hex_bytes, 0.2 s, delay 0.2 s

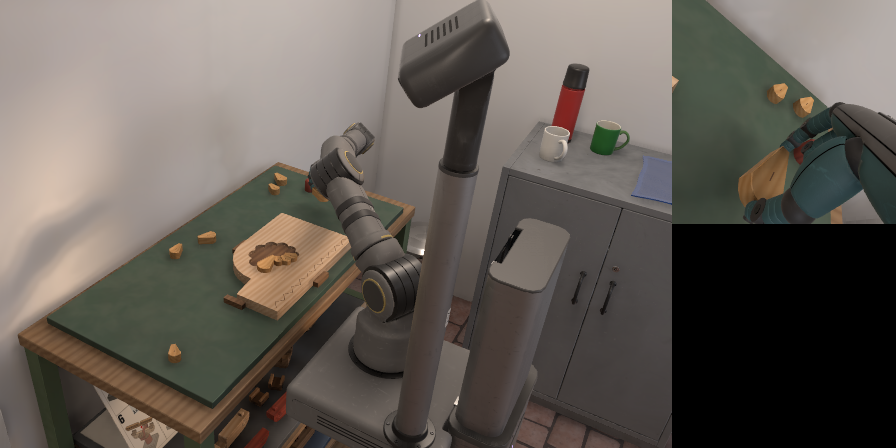R 18 866 1546, 0 100 0, -70 0 71, 35, tips 13 7 105, 13 71 106, 6 38 54. Base. Camera 948, 4 53 85, 100 -7 0

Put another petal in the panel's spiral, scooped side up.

9057627F57FA7FF9C4C17800800800800800800800800800800800800
